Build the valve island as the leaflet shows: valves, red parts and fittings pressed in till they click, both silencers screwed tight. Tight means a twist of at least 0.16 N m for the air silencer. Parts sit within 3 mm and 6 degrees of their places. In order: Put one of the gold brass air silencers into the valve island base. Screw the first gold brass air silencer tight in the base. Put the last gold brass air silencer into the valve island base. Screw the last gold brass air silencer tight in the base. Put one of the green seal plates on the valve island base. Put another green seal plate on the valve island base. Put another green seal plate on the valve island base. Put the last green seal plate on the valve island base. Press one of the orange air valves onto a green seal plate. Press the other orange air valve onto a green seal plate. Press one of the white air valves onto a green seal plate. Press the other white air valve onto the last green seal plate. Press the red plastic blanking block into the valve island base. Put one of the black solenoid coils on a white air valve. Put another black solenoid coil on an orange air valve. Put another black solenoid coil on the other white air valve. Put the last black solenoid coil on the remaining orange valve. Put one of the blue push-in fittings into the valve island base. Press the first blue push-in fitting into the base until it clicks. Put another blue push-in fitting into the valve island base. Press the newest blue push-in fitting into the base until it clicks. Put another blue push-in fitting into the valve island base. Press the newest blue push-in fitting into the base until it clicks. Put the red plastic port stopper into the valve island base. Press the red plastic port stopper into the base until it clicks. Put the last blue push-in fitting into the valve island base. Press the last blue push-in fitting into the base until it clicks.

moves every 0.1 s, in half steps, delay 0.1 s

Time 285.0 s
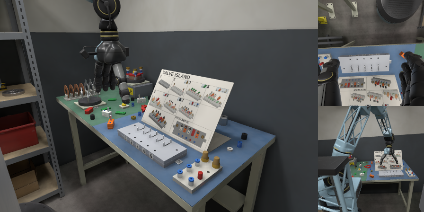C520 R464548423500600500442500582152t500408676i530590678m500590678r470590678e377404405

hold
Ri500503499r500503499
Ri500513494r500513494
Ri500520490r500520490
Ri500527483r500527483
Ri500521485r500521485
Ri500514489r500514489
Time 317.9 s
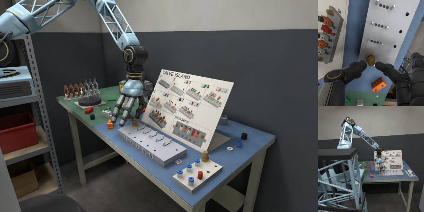C520 R475589464496600492454491412022t500477675i530606672m500522677r470599674e411437517

R500490502500404500500i500512491m500501501r500518489e495450448
R500494500500404500500i500511492m500501501r500515490e500452441
R498498498500404500500i500509492
R500500500502404500500r500505496
R500500500502404500500t500499501i500504496r500505496
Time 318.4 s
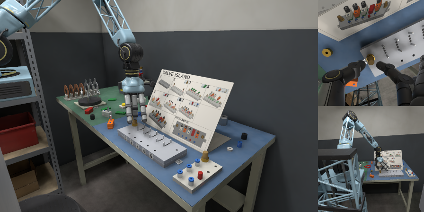C520 R475588464503600491539491409026t500474675i530621660m500524678r470618663e412425501

R500498498502404500500r500505496
R500498500500404500500r500504497
R500498500500402500500
R498500500502400500500i500501500e515476415
R500498498502398500500
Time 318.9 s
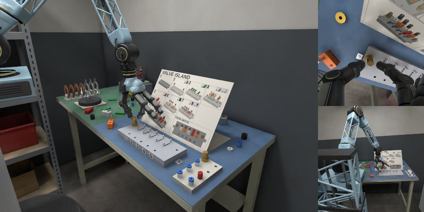C520 R475587465508600497596491473027t500473676i530624657m500524678r470624658e416417480

R500500498502396500500
R502498500502394500500
R500500498502390502500
R500500498502386502500
R500500500502384500500
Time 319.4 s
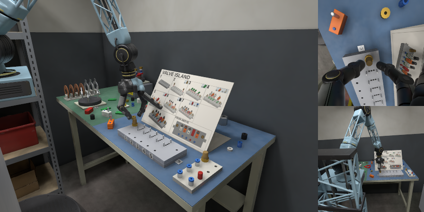C520 R475587465507600505576492564027t500473676i530625657m500524678r470624658e420415458

R500500498502382500500
R500500498500380500500
R502500500500380502500
R502502500500380502500e517518445
R500508500502382502500
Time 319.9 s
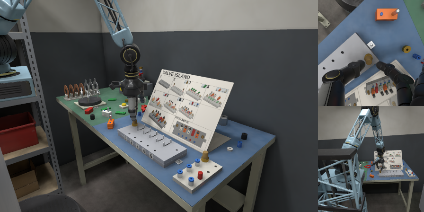C520 R475587465498600508479492597027t500473676i530625657m500524678r470624658e424417441

R500514500502382500500
R500520500502382500500
R502524500500388500500e529530472
R500524500500408500500e524526483
R500518502500436500500
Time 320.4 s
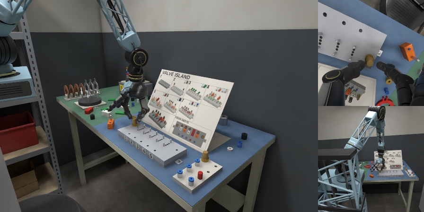C520 R475592465492600503405491530027t500473676i530625657m500524678r470624658e430424431

R500508500500468500500
R500502500
hold
hold
hold
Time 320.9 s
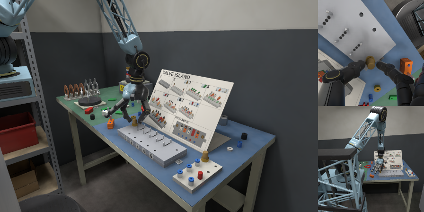C520 R475594465491600501401491509027t500473676i530625657m500524678r470624658e431426430

R500502500t500502500m500499500
Rt500505500m500496500
R500504500t500506500m500495500
Rt500506500m500495500
R498502500t500506500m500495500
Rt500500499m500495500
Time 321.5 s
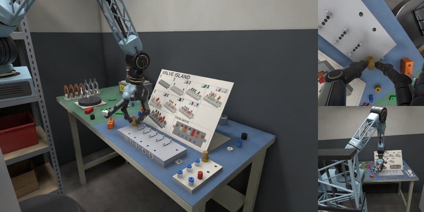C520 R475594465491600501401491509017t500479677i530625657m500519678r470624658e432426430

R498502500500504500500t500512495i500498502m500483493r500499500
R498502500500510500500t500524489i500495505m500467483r500496503
R500502500500522500500t500533483i500492507m500456472r500493506
R500500500500536500500i500492507m500457473r500493505
R498500500500558500500i500492506r500494504
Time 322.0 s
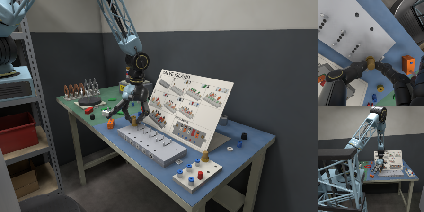C520 R475595465492600502403492524013t500480675i530618663m500516677r470614666e432426431

R498500500500578500500i500492506r500495503
R496500501500596500500i500493505m500457473r500492505
R496500501500608500500i500493505r500492505
R494500503500614502500t500531484i500496502r500492505
R494500503500614502500
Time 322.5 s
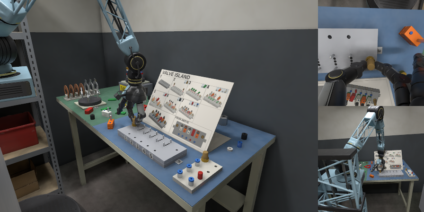C520 R476595464497600508455492589012t500480675i530608671m500516677r470603673e429423439

R494500503500614500500e487486556
R493500505500614500500
R493500507500614502500
R493500507500614502500
R493500509500614500500
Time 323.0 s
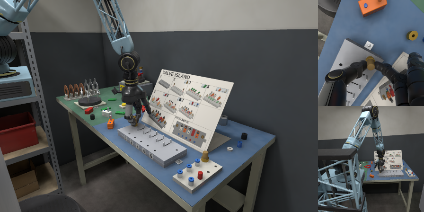C520 R476595464505600507553491585012t500480675i530601675m500516677r470601674e426420453

R493500511500614500500
R495500511500612500500
R496500513500610500500
R498500512500608500500e481512601
R500500512500604500500
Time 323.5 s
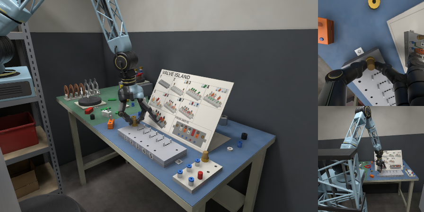C520 R475595463509600501599491511013t500480675i530601675m500516677r470601674e423420468

R500500512500602500500
R502500512500600500500
R502500512500598500500
R504500512500596500500
R504500512500594500500
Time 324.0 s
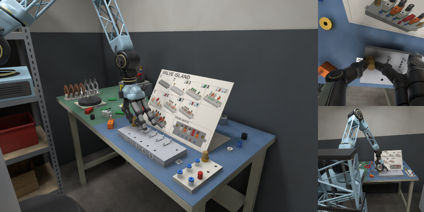C520 R474595463505600494563492423012t500481675i530601675m500517677r470601674e418427497

R505498509500592500500e481546587
R505498507500588500500e484546579
R505498507500576500500e490540562
R505498505500564500500e494532543
R505498505500552500500
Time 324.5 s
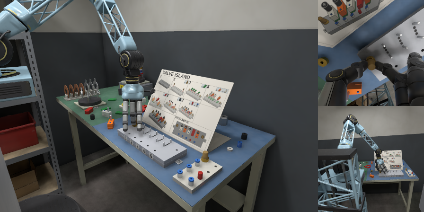C520 R474595464499600492496492400012t500481675i530601675m500517677r470601674e415437514

R505498505500540498500
R504498503500524498500
R504498503500510500500
Rt500530485i500507496m500455472r500499500
hold
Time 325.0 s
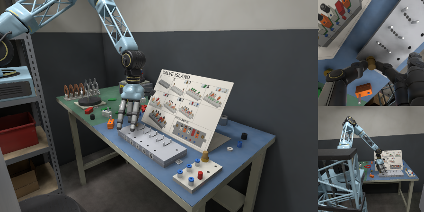C520 R474595464497600491478491403013t500482675i530602674m500517677r470600674e414440517

Rt500523489i500505497m500464481
R504500503t500508497i500499501m500487495r500501500
Rt500499500i500496503m500499500
Rm500499500
Rt500499500m500499500
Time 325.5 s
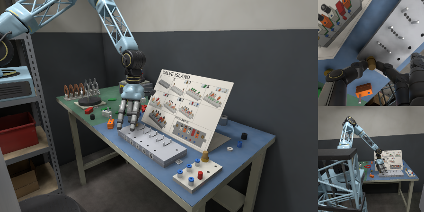C520 R475595464498600491477491403017t500480675i530602674m500520678r470601674e414440517

R502500500t500499500m500499500
R502494500t500496500i500505497m500501499r500504497
R502474498500496500500t500492500i500510494m500505499r500511493
R505456491502488500500i500511493m500506499r500514491
R516450472504464503500t500496500i500515489m500504500r500515490
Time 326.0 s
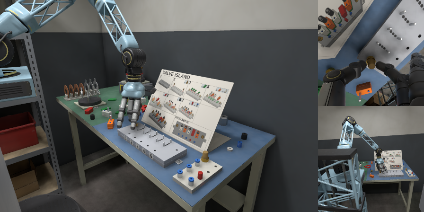C520 R475590464498600492481492402027t500474675i530608671m500524678r470610668e412437516

R530456450505438505500i500510493r500512491
R540470438505420507500r500509492
R540480438507414507500i500505496e543476414
R542488436509412507500i500507494r500504496e545482411
R544490436509410505500i500507494r500503497
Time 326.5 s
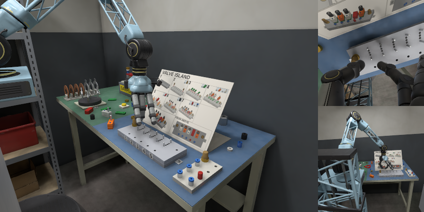C520 R485583450497600495547498412030t500473675i530620661m500526678r470619662e421429495

R546492436509410505500r500503497
R546492436508410503500i500503497
R546496436508410503500r500503497
R548496437510410501500r500503497
R549498439510410501500i500503497r500503497
